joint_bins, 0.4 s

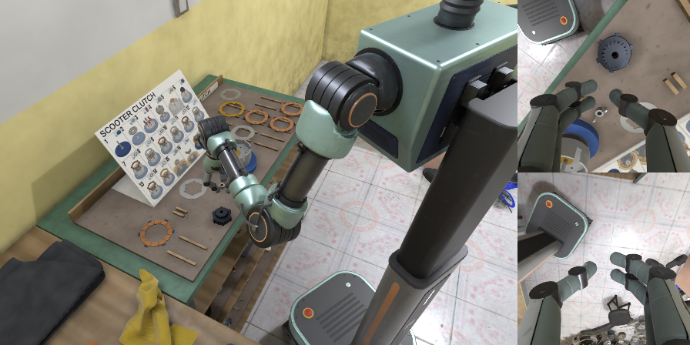R joints -21 20 136 19 -112 66, 286 -277 158, 1 0 -100, 64 -77 1, 16, tips 0 -17 146, 12 16 147, -12 16 147. L joints -1 23 107 24 -104 -104, 406 333 110, 0 -1 -100, 35 94 -1, 15, tips 0 16 145, 12 -16 146, -12 -17 147. Torso joints 891. Base. Camera -291 648 940, 59 -38 -71, -55 -83 -1

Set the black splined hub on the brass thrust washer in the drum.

128 128 128 128 128 128 32 128 128 128 128 128 128 128 128 128 129 128 127 128 128 128 2 128 123 128 128 132 128 128 132 128 128 128 128 128
